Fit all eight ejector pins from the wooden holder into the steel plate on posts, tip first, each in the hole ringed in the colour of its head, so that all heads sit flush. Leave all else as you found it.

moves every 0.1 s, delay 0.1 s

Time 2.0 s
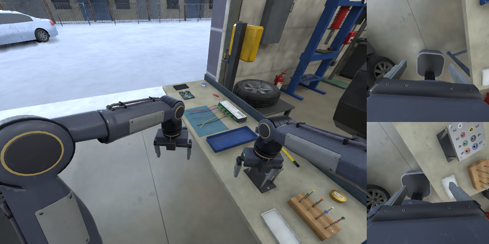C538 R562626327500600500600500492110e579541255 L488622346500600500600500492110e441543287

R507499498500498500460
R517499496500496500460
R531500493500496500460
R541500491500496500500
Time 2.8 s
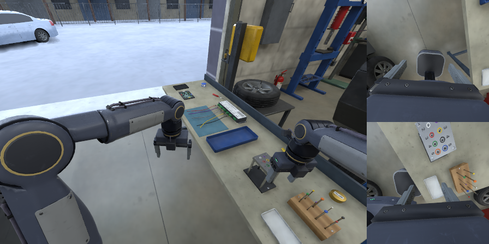C538 R591626322499600500600501503057e580541249 L488621346500600500600500492110e441543287

R549499491501496499460
R546499491501496500500
R541500492500496500500
R533500493500495499500
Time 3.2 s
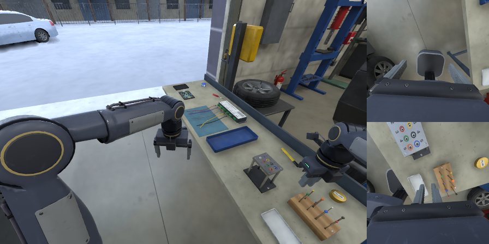C538 R611626318499600500600501509017e581541251 L488621346500600500600500492110e441543287

R522499495500495499500
R514499496500496499500
R506499498
hold
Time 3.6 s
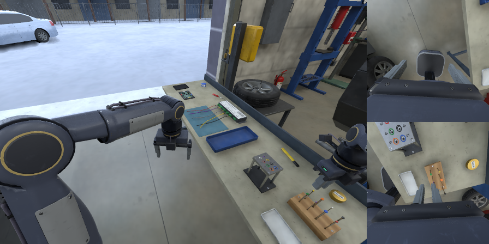C538 R618626317500600500599500515017e582542252 L488621346500600500600500492110e441543287

hold
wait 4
R498499499
hold
hold
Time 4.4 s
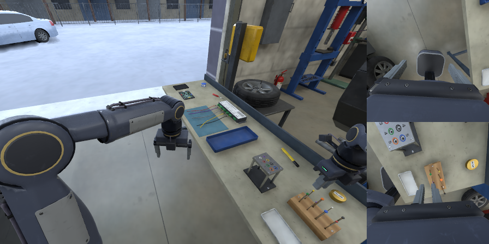C538 R618626317500600500599500515017e582542252 L488621346500600500600500492110e441543287

hold
R500505501
R502513502
R504525505
R505533506
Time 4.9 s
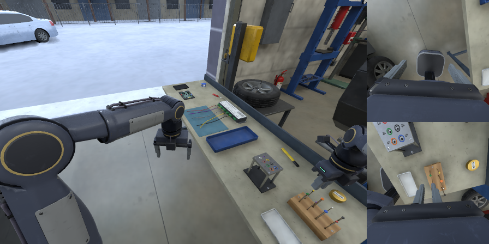C538 R619630318500600500599500515017e584543256 L488621346500600500600500492110e441543287

R503534504
R501527502
R500519500
R499512499
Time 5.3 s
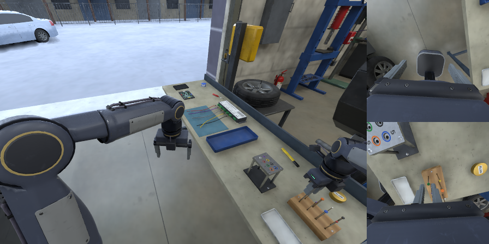C538 R620644320500600500599500515017e586545262 L488621346500600500600500492110e441543287

R499505499
hold
hold
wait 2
R499499499
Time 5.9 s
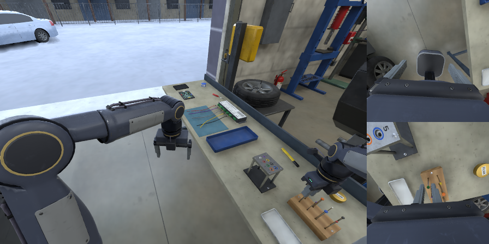C538 R620646320500600500599500515017e587545263 L488621346500600500600500492110e441543287

hold
hold
R499499499500500500483
hold
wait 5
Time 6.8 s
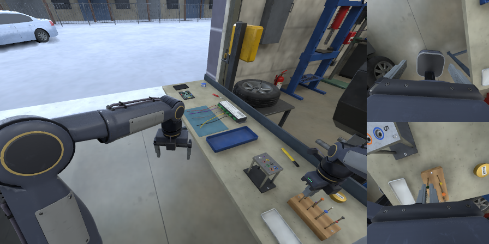C538 R620646320500600500599500515007e587545263 L488621346500600500600500492110e441543287

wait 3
R500490499
R499478499
R498463500
R496453503
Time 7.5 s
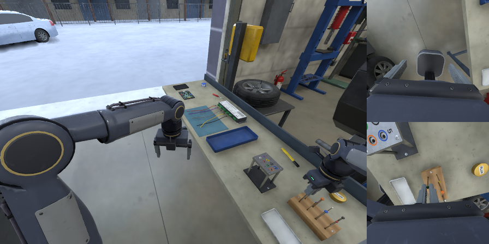C538 R620640320500600500599500515007e585544259 L488621346500600500600500492110e441543287

R489451510
R481456518
R474462525
R469468530
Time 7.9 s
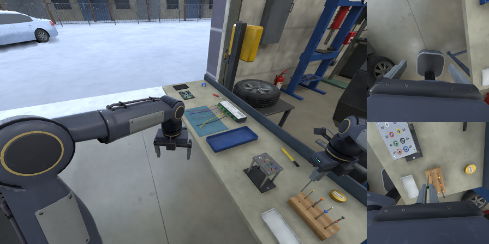C538 R615620326500600500599500515007e583542257 L488621346500600500600500492110e441543287

R465478534
R463486536
R466495532
R472501527
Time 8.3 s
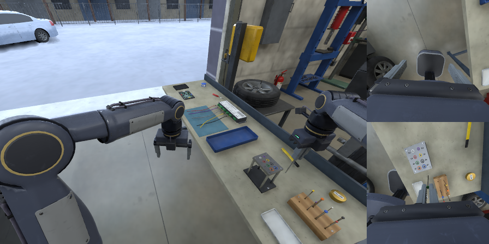C538 R600611341500600500599500515007e581544266 L488622346500600500600500492110e441543287

R480502519
R487501512
R494501504
hold
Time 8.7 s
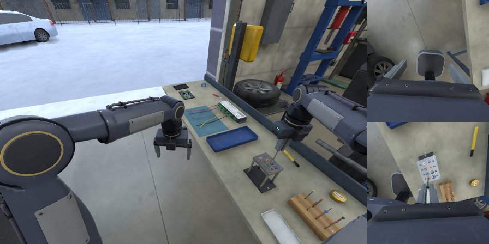C538 R592612348500600500599500515007e580545271 L488621345500600500600500492110e441542286

R499499499
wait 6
R500499499
hold
hold
hold
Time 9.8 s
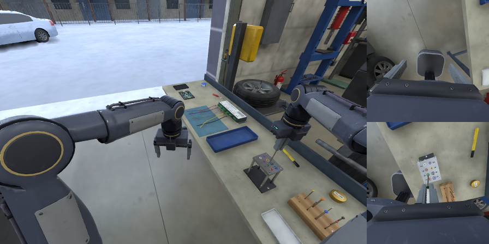C538 R592612349500600500599500515007e580545271 L488621345500600500600500492110e441543287

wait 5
R499501499
R499503499
R499506499
R499509499
R499509499
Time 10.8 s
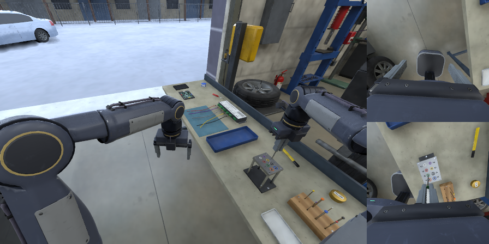C538 R592615349500600500599500515007e580545272 L488621345500600500600500492110e441543287

R500507499
hold
hold
R499499499
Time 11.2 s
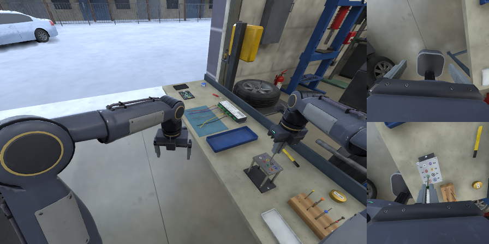C538 R592617349500600500599500515007e581545272 L488621345500600500600500492110e441543287

hold
R499500499
R500506499
R500513499
R500524499
R500534499
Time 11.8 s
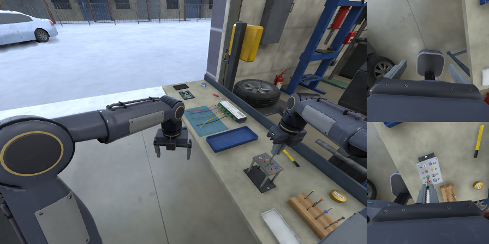C538 R592621349500600500599500515007e581546273 L488621345500600500600500492110e441543287

R500537500
R500532500
R500524499
R500515498
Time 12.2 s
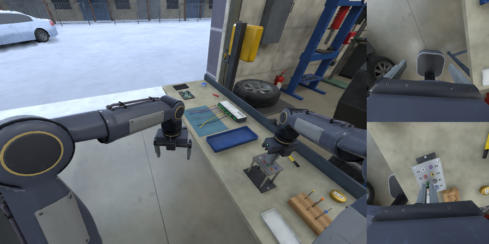C538 R592637349500600500599500515007e582548277 L488621345500600500600500492110e441543287

R499506499
hold
R500499499
hold
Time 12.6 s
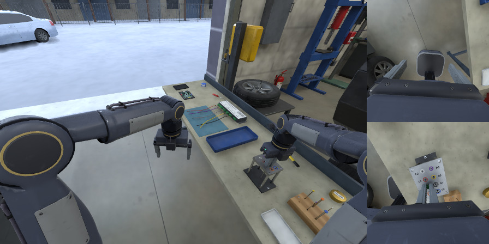C538 R592640349500600500599500515007e582548278 L488621345500600500600500492110e441542286

R500499499500500500510
hold
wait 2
R499499499
hold
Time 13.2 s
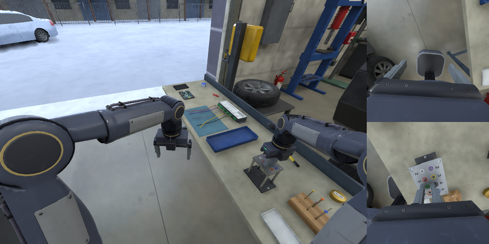C538 R593640349500600500599500515017e582548278 L488621345500600500600500492110e441542287

hold
hold
R503491497
R509484493
R523487482
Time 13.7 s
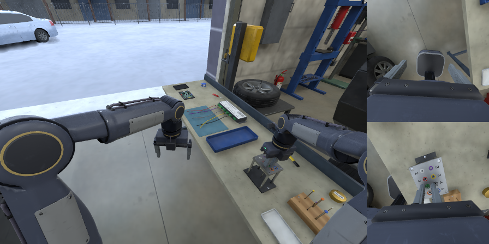C538 R594637348500600500599500515017e582548276 L488622345500600500600500492110e441542286

R537495472
R544501466
R546502466
R545504466
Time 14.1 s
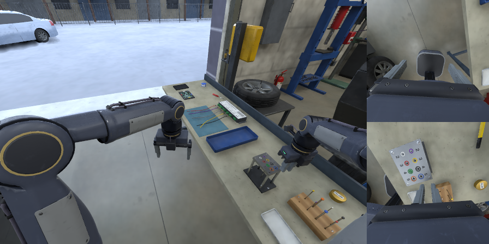C538 R610636336500600500599500515017e586546268 L488621345500600500600500492110e441543287

R542506468
R534514474
R524520482
R512521490
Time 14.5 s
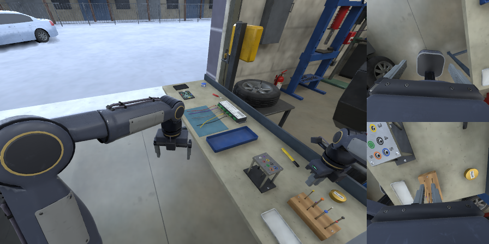C538 R627641325500600500599500515017e589547266 L488621346500600500600500492110e441543287

R503515496
R499507499
hold
hold
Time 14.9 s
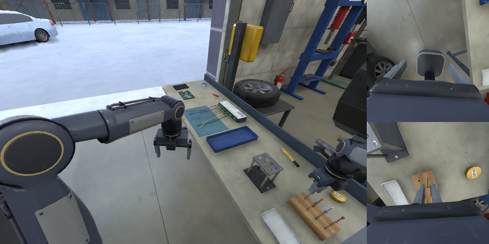C538 R629646323500600500599500515017e590548267 L488621346500600500600500492110e441543287

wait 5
R499499500500500500483
hold
hold
hold
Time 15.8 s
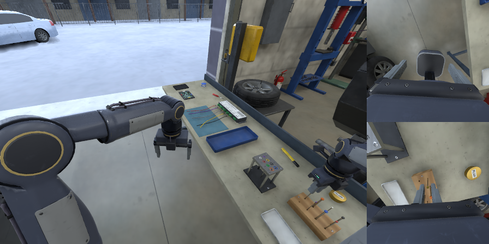C538 R629646323500600500599500515006e590548267 L488621346500600500600500492110e441543287

hold
hold
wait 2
R499491499
R499480499
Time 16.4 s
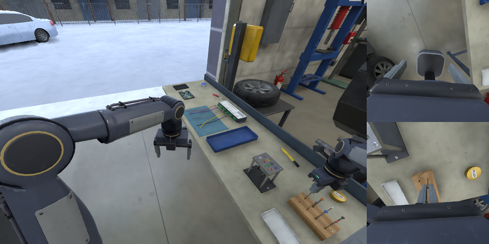C538 R628645323500600500599500515005e590548267 L488621345500600500600500492110e441543287

R499466499
R497456501
R491454507
R484455515
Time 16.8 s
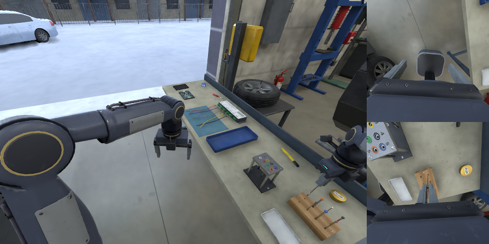C538 R627628325500600500599500515005e587545262 L488621346500600500600500492110e441543287

R476461522
R470468527
R467475531
R467482532
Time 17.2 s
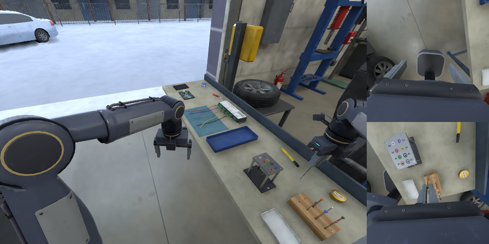C538 R615614336500600500599500515005e584545265 L488621346500600500600500492110e441543287

R465491534
R465500533
R469504530
R475504524
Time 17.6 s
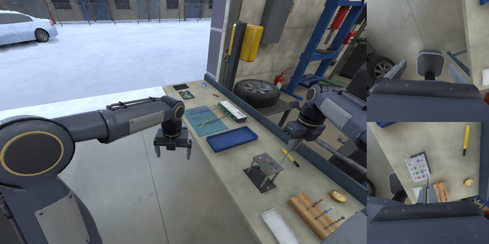C538 R601613351500600499599500515005e582547275 L488622345500600500600500492110e441542286

R482503516
R489502509
R494500504
hold
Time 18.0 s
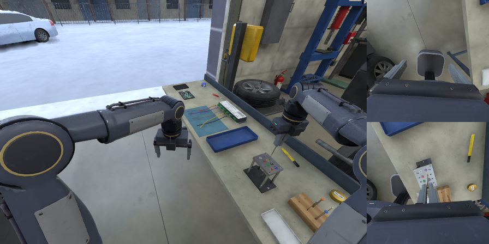C538 R595614356500600500599500515005e581549279 L488621345500600500600500492110e441542286

hold
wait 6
R500500498
hold
R500499499
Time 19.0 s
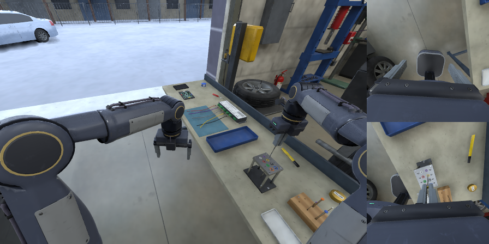C538 R596614356500600500599500515005e581548279 L488621345500600500600500492110e441542287

hold
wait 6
R499502499
R499505499
R500507499
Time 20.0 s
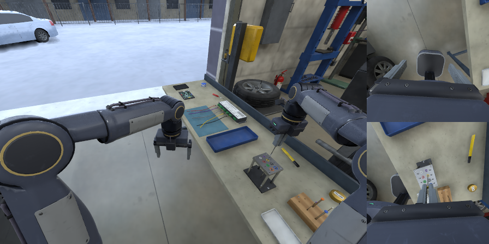C538 R595615356500600500599500515005e581549279 L488621345500600500600500492110e441542286

R500507498
hold
hold
hold
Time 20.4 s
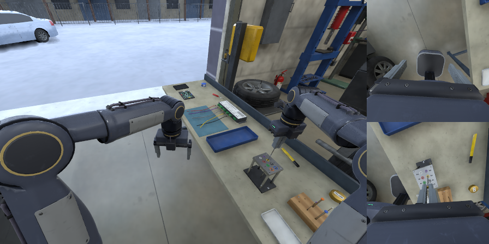C538 R596617356500600500599500515005e581549279 L488621345500600500600500492110e441542286

R499505500
R499514500
R500525499
R500534499
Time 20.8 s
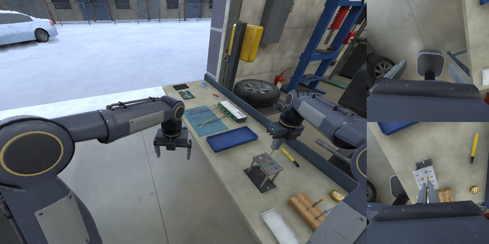C538 R596623356500600500599500515005e582549280 L488621345500600500600500492110e441542286

R499537499
R499532499
R499524499
R499514499
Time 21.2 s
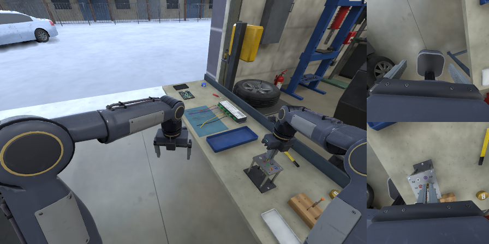C538 R596638356500600500599500515005e583552284 L488621345500600500600500492110e441542286

R499506499
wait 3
R499499499500500500510
hold
hold
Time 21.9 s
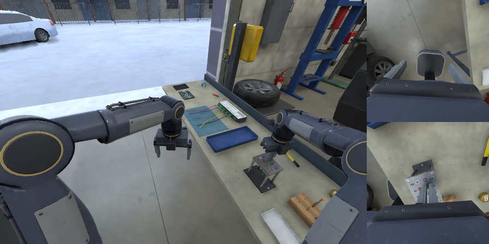C538 R595640356500600500599500515005e583552284 L488621345500600500600500492110e441542286

hold
hold
R500499499
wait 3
R501491497
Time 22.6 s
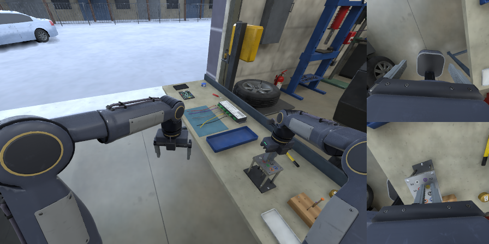C538 R596640356500600500599500515015e583552284 L488621345500600500600500492110e441542286

R504485491
R513487477
R522493463
R528498455
